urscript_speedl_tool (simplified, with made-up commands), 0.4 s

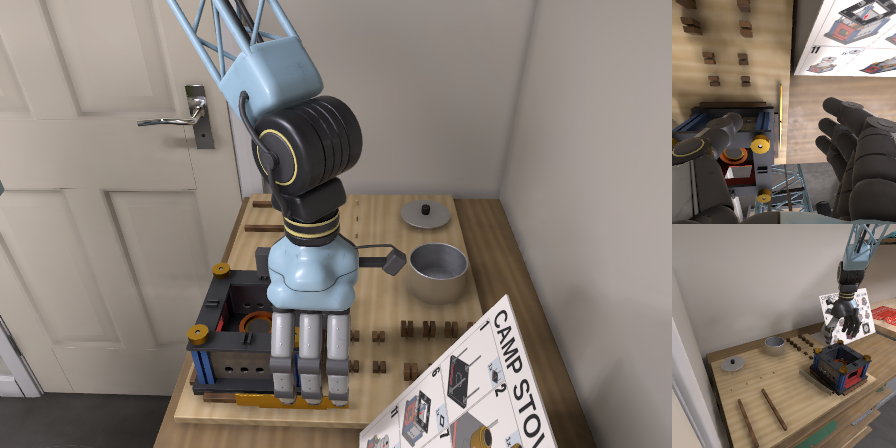R -32 501 427, 0 100 -8, -8 -8 -99, 105, tips 0 -70 176, 30 59 178, 0 59 178, -30 60 178. Base. Camera 634, -1 58 81, 100 2 0

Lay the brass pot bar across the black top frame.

speedl(in_tool([0.001, -0.001, 0.082, 0.00, 0.00, 0.00]), a=5)
rq_move(132)
set_thumb([0.000, 0.027, 0.000])
set_index([0.000, -0.036, 0.000])
set_middle([0.000, -0.036, 0.000])
set_ring([0.000, -0.037, 0.000])
set_base([0.000, 0.000, 0.000])
